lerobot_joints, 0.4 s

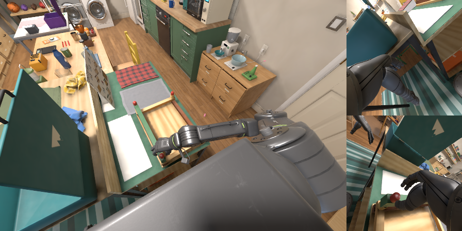R joints 19 55 -67 134 27 -45 17, 299 -68 1018, 3 10 -99, 51 86 10, 37, tips 12 15 105, 20 64 106, 5 64 105, -8 34 55, -18 32 50. L joints -64 54 -13 117 -49 -29 97, 140 320 885, 0 0 -100, -100 0 0, 81, tips 13 10 103, 18 -89 104, 3 -90 105, -11 -90 102, -24 -88 86. Torso joints 937. Base. Camera 114 -33 1602, 50 -26 -83, -47 -88 0
{"right_j1.pos": 18.9, "right_j2.pos": 54.7, "right_j3.pos": -66.6, "right_j4.pos": 133.6, "right_j5.pos": 27.0, "right_j6.pos": -45.5, "right_j7.pos": 16.8, "right_grip.pos": 45, "right_thumb_x.pos": 12.2, "right_thumb_y.pos": 15.0, "right_thumb_z.pos": 104.5, "right_index_x.pos": 20.1, "right_index_y.pos": 64.5, "right_index_z.pos": 105.7, "right_middle_x.pos": 5.1, "right_middle_y.pos": 63.9, "right_middle_z.pos": 105.4, "right_ring_x.pos": -8.0, "right_ring_y.pos": 34.1, "right_ring_z.pos": 55.3, "right_little_x.pos": -17.6, "right_little_y.pos": 32.4, "right_little_z.pos": 50.4, "left_j1.pos": -63.6, "left_j2.pos": 53.9, "left_j3.pos": -13.4, "left_j4.pos": 116.7, "left_j5.pos": -49.4, "left_j6.pos": -29.3, "left_j7.pos": 97.4, "left_grip.pos": 100, "left_thumb_x.pos": 12.7, "left_thumb_y.pos": 10.3, "left_thumb_z.pos": 103.3, "left_index_x.pos": 17.7, "left_index_y.pos": -89.0, "left_index_z.pos": 104.3, "left_middle_x.pos": 3.3, "left_middle_y.pos": -89.5, "left_middle_z.pos": 105.3, "left_ring_x.pos": -10.6, "left_ring_y.pos": -90.1, "left_ring_z.pos": 102.1, "left_little_x.pos": -23.7, "left_little_y.pos": -87.9, "left_little_z.pos": 85.8, "t1.pos": 937.3, "forward.pos": 0.0, "left.pos": 0.0, "turn_left.pos": 0.0}

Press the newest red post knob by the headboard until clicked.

{"right_j1.pos": 14.4, "right_j2.pos": 60.0, "right_j3.pos": -65.0, "right_j4.pos": 131.9, "right_j5.pos": 27.2, "right_j6.pos": -27.0, "right_j7.pos": 16.2, "right_grip.pos": 45, "right_thumb_x.pos": 12.4, "right_thumb_y.pos": 15.1, "right_thumb_z.pos": 104.5, "right_index_x.pos": 20.1, "right_index_y.pos": 64.5, "right_index_z.pos": 105.7, "right_middle_x.pos": 5.0, "right_middle_y.pos": 63.2, "right_middle_z.pos": 105.4, "right_ring_x.pos": -8.0, "right_ring_y.pos": 34.2, "right_ring_z.pos": 55.3, "right_little_x.pos": -17.9, "right_little_y.pos": 32.8, "right_little_z.pos": 49.9, "left_j1.pos": -63.6, "left_j2.pos": 53.9, "left_j3.pos": -13.4, "left_j4.pos": 116.7, "left_j5.pos": -49.4, "left_j6.pos": -29.3, "left_j7.pos": 97.4, "left_grip.pos": 100, "left_thumb_x.pos": 12.6, "left_thumb_y.pos": 10.3, "left_thumb_z.pos": 103.3, "left_index_x.pos": 17.7, "left_index_y.pos": -89.0, "left_index_z.pos": 104.3, "left_middle_x.pos": 3.3, "left_middle_y.pos": -89.5, "left_middle_z.pos": 105.3, "left_ring_x.pos": -10.6, "left_ring_y.pos": -90.1, "left_ring_z.pos": 102.1, "left_little_x.pos": -23.7, "left_little_y.pos": -87.8, "left_little_z.pos": 85.8, "t1.pos": 937.3, "forward.pos": 0.0, "left.pos": 0.0, "turn_left.pos": 0.0}
